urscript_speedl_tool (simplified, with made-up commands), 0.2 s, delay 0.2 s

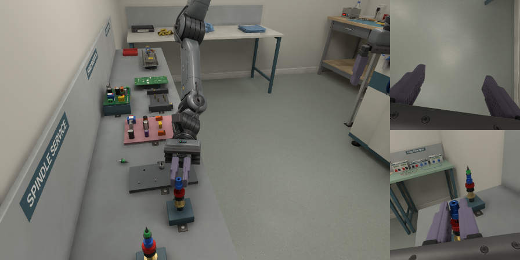R -34 422 446, -5 12 -99, -100 -1 5, 17. L 469 231 608, -2 100 -1, -98 -2 21, 94. Base. Camera 1436, 1 53 85, 100 -1 0

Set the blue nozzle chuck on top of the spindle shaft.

right: speedl(in_tool([-0.006, 0.000, 0.001, 0.00, 0.00, 0.00]), a=5)
right: rq_move(255)
left: speedl(in_tool([0.000, 0.000, 0.000, 0.00, 0.00, 0.00]), a=5)
left: rq_move(0)
set_base([0.000, 0.000, 0.00])
